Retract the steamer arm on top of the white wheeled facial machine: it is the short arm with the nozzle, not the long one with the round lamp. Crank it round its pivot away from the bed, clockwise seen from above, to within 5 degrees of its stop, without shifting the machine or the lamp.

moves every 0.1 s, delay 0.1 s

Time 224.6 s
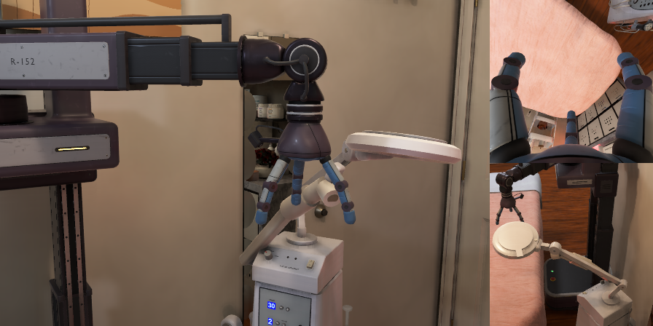C509 R527553447500600500586500552142t500418647i571541647m429541647e502491452

hold
R496500503500499499500
R491500508500498499500
R483500516499496497500
R476500523499494496500
R469499533499491494500
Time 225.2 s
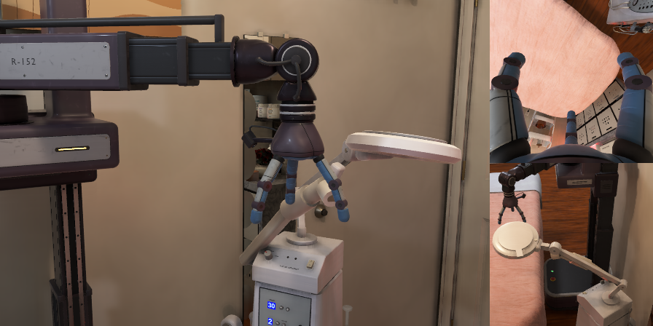C509 R523553450502600500584499554142t500418647i571541647m429541647e499491453

R466499542499488492500
R468498552499484490500
R473498558499481490500
R480498562499479491500
R485498564499478494500
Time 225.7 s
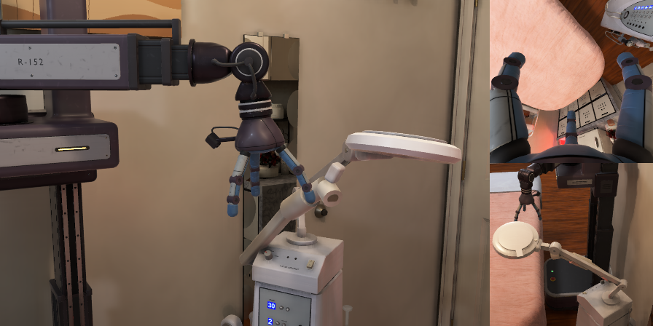C509 R511552469514599499571491570142t500418647i571541647m429541647e480491468

R488499566499477496500
R490499566499476498500
R491499566499476498500
R491499566499476498500
R490499566500476498500
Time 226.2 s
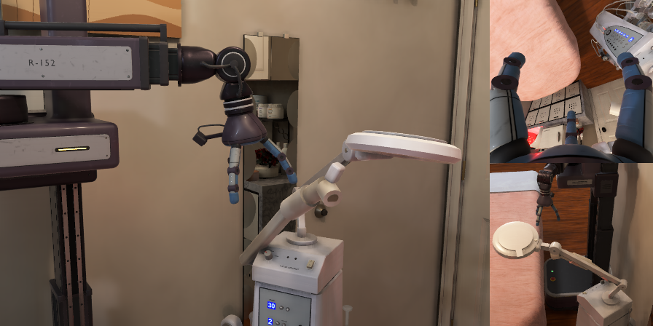C509 R507552496519598502544489589142t500418647i571541647m429541647e471491488

R488498566500476497500
R486498566500476497500
R484498566500476496500
R483498566500477495500
R481497565501477495500
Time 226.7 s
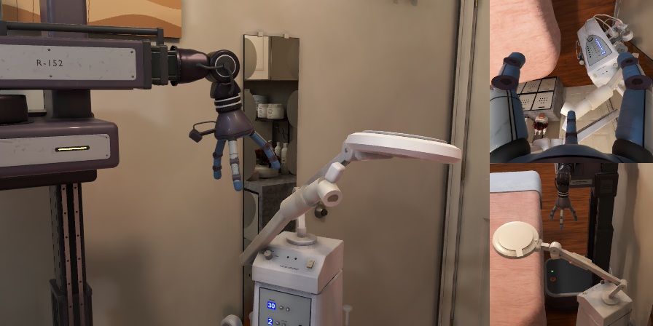C509 R501551523521597508511489599142t500418647i571541647m429541647e466491507

R481497560502479495500
R483497551502481495500
R486498539502486496500
R490498528501490497500
R493499518501494498500
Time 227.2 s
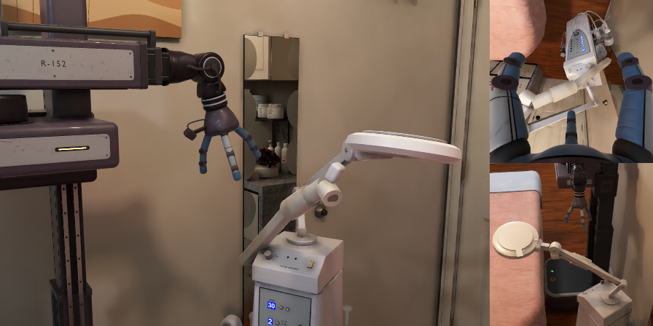C509 R494550545525596515484488598142t500418647i571541647m429541647e458491522

hold
hold
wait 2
R500501500
R500506500e500506500
R500513500e500513500
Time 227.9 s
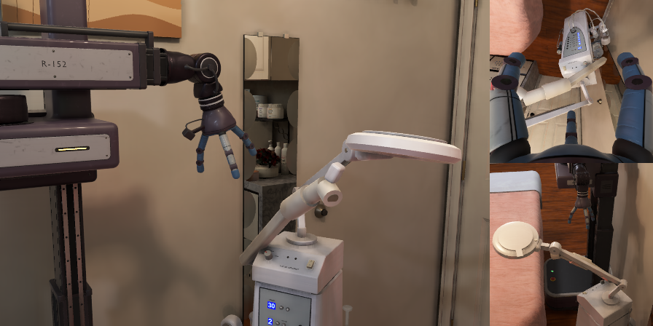C509 R493550549526595517480488597142t500418647i571541647m429541647e457491524

R500521500e500521500
R500528500e501526500
R500535500e503529501
R500536500e503530501
R500536500e502530501
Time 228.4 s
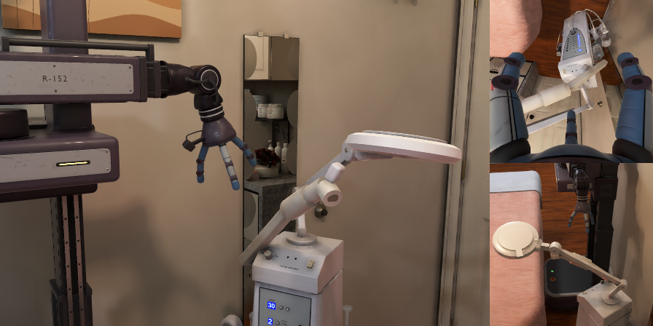C509 R493558549525595517480488597142t500418647i571541647m429541647e457499524

R500535500e501530500
R500535499e501529500
R500534499e500529500
R500535500e500529500
R500535500e500530500
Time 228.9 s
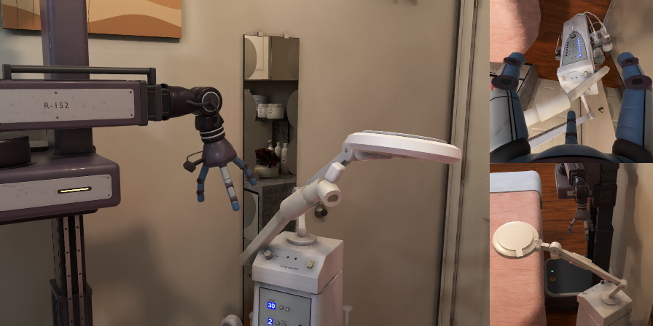C509 R493571549525596516480488597142t500418647i571541647m429541647e457512525

R500536500e501530501
R500535500e500530500
R500535500e500530500
R499533500e499530499
R499528500e497530498
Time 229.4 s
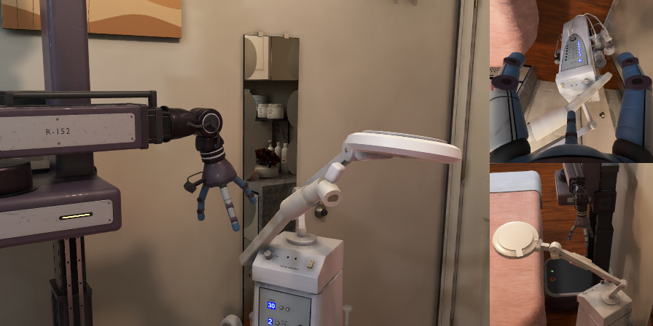C509 R493583549525596516480489597142t500418647i571541647m429541647e457524525

R500521500e497523498
R500512500e499513499
hold
hold
hold
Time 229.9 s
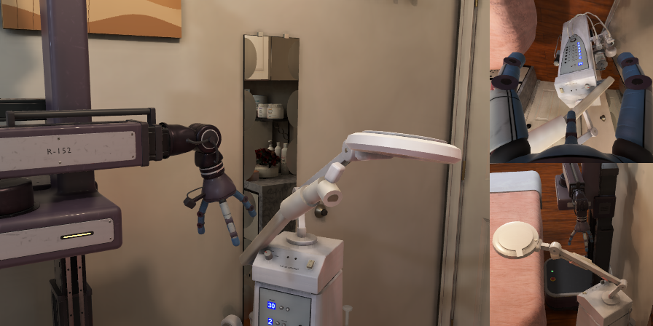C509 R493591549526595517480488597142t500418647i571541647m429541647e457533524

R504499507502500500500t500503500i498499500m502499500
R508498516505500500500t500508500i493496500m507496500
R515497528509500500500t500509501i494496501m506496501
R520495537512500501500t500509502i488493503m512493503
R526493545514500501500t500499499i500500499m500500499
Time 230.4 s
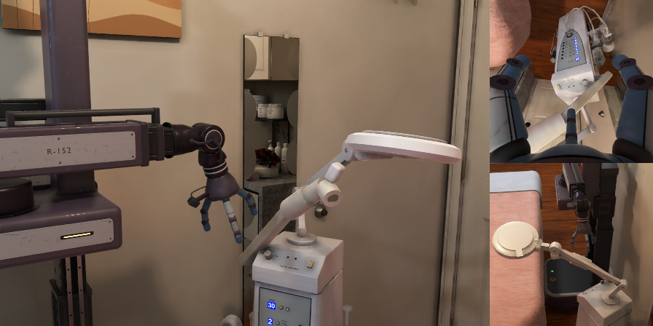C509 R496590555526594523480482596132t500426647i565537647m436537647e459533526

R532492550514500501500t500499499i499500499m501500499
R538492550512500501500t500500499i501501498m499501498
R542493546509501500500t500504500i499499499m501499499
R545497535503501499500t500514502i482490502m518490502
R545501522496500499500t500501500i499500500m501500500
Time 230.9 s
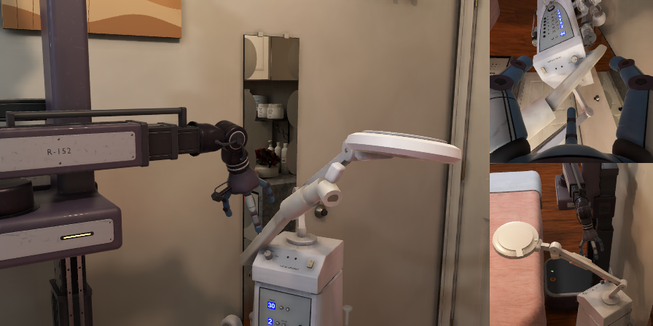C509 R510588574525589538481466592124t500430647i561535647m439535647e472533536

R542504509491500498500t500508500i489494501m511494501
R537506499488500498500t500494498i508504498m492504498
R530506493488500497500t500496499
R525505491488500497500
R521504490489500497500
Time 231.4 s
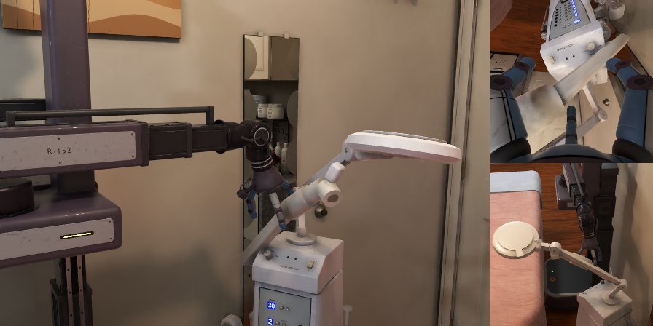C509 R527590576528593525480480596121t500431647i559534647m441534647e489533547

R519503491490500498500
R515502492492500499500
R511501494494500499500
hold
hold
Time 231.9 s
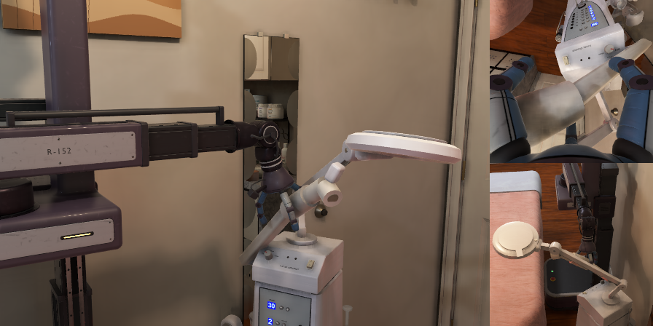C509 R533591573529594515480491597123t500430647i560535646m440535646e494533550

hold
hold
Rt500508500i494497500m505497500
Rt500514500i490494500m510494500
Ri489494500m511494500
Ri489494500m511494500
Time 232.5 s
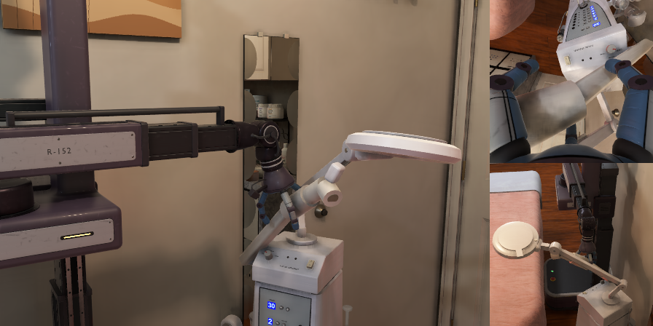C509 R533591573530594514480492598106t500440647i554531646m446531646e494533550

Ri489494500m511494500
Rt500503500i495497500m509495500
Rt500505500i495497500m505497500
Rt500508500i496498500m500500501
Rt500497500i498499500m502499500
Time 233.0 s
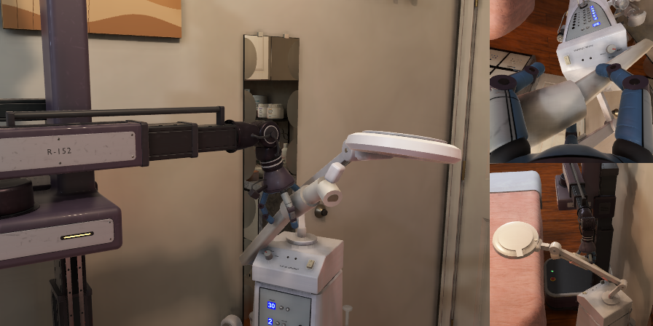C509 R533591573530594514480492598083t500449647i542524646m457525647e494533550

Rt500499500i495497500m507496500
Rt500506499i488493498m515491497
Rt500510499i487492498m516491497
Rt500510499i489494498m516491497
Rt500500501i507505502m497502501
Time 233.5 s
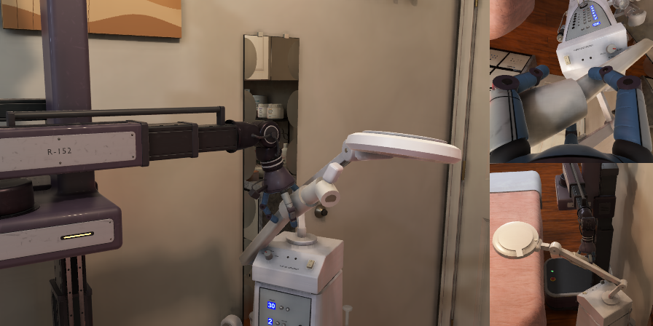C509 R533591573530594514480492598068t500455646i533518645m463521646e494533550

R498500498499501501500t500498501i509507502
R497501497499503502500i510508501m496503500
R494502497498506503500i504503500m498502500
R490503496498509505500i500500499m500501500
R486504494497513508500i498499500m501500500
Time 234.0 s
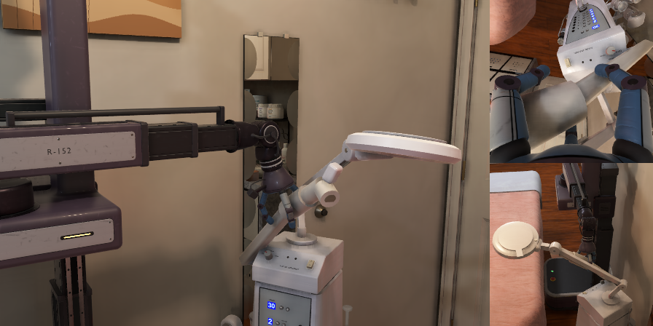C509 R532591572528595512484493598079t500454647i542524647m458524647e494533551

R481505492497517510500m503498500
R478505490497519512500m506497500
R475505490497520513500m507496500
R474504491497521513500m508495500
R474503492496521513500m509495500
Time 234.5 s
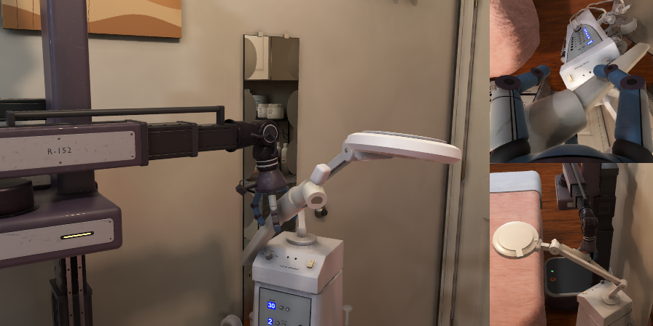C509 R523593569514599502512497599079t500454647i540523647m457525647e494532553

R473502493497521513500m508495499
R473501494497521513500m507496499
R473500495497521513500m506496499
R473499497497521513500
R473498498498520513500
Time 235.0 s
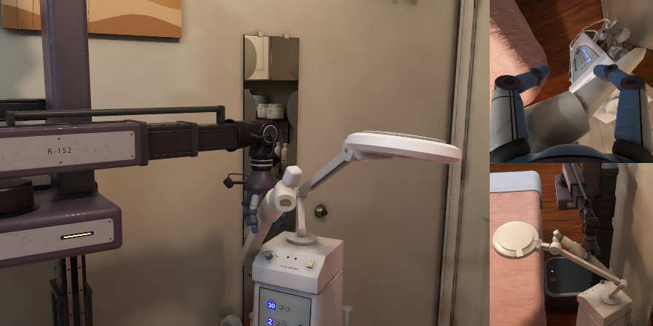C509 R513594566497600496538505592075t500454647i540523647m462523646e494532554

R473497499498520513500m503498501
R473496500499520513500m502498501
R473495501499521514500
R474494502499521514500m502498500
R475492502499521514500m501498500
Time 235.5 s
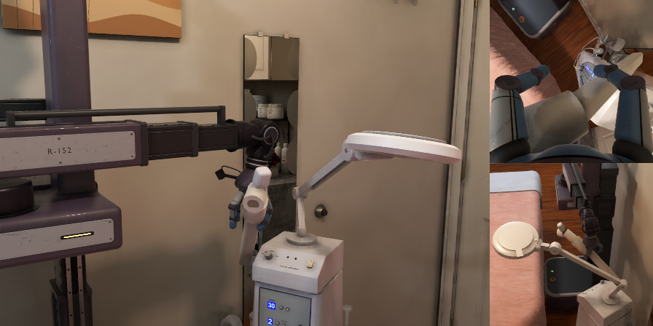C509 R501593566478597497561516578075t500454647i540523647m462523647e494533554

R476491503499520514500
R476490504499520514500
R477489505499520514500
R479488505500520514500
R480488503500519513500
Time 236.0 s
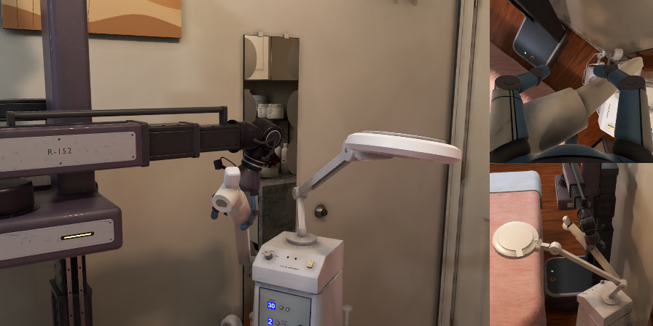C509 R491589568459591505576531557078t500454647i540523647m458526647e495533551

R482488500500517511500m506493499
R483490498500513508500m509491499
R487493497500509505500m511490498
R490496498500506503500m513489498
Rm514488497
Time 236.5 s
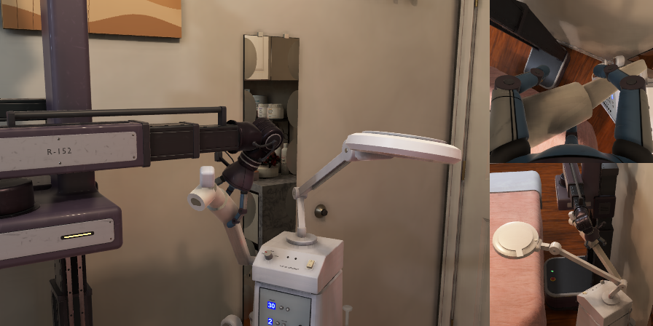C509 R484584568448584515581542542082t500454647i540523647m453528648e495532546

R497500499m515488497
Rm516487496
Rm517486496
Rm518485495
Rt500495500i504502500m515487496
R500501500t500489500i509505500m510490497
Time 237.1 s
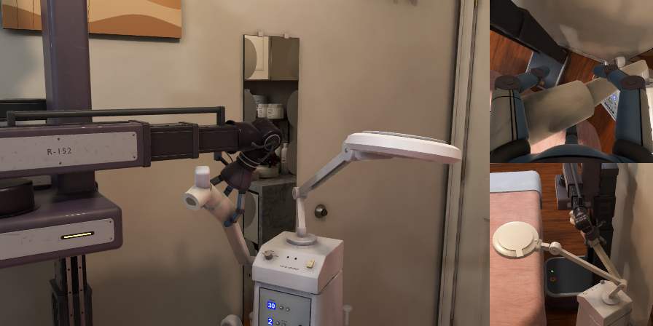C509 R483584568447583516581543540081t500454647i540523647m454527647e494532544

Rt500485500i513507500m504493498
Rt500483500i515509500m498496500
Rt500483500i516509500m492501501
Rt500482500i516509500m484506502
Ri514508499m480512500
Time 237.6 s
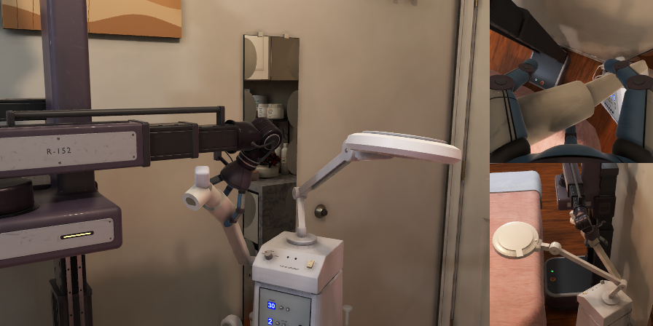C509 R483584568447584516581543540111t500433647i557533647m450526647e494532545

Rt500492500i508505499m485512499
Rt500494499m492508498
Rt500497500
hold
R500500500t500501500
